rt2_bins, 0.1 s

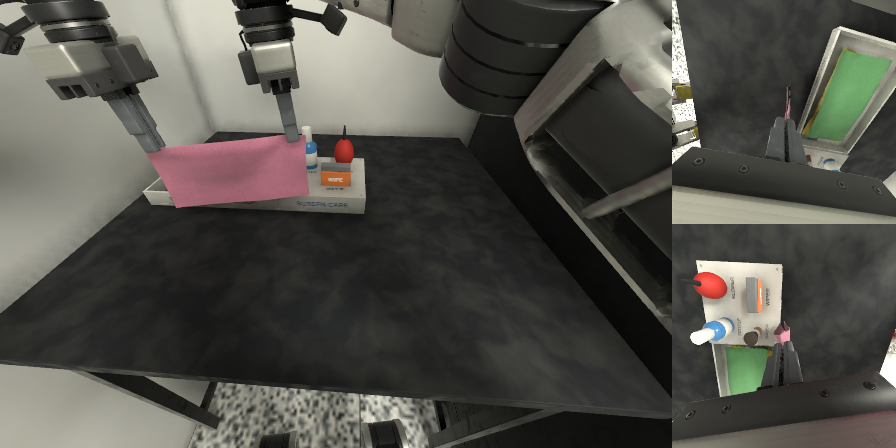R 512 31 976, 1 -10 -100, -99 -12 1, 2. L 489 239 978, -1 -10 -100, 99 -16 0, 2. Base. Head -5 42. Camera 123 -7 1121, 74 -7 -67, -9 -100 0

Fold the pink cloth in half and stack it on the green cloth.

0 128 128 128 128 128 128 244 128 127 128 128 128 128 245 131 128 133 128 128
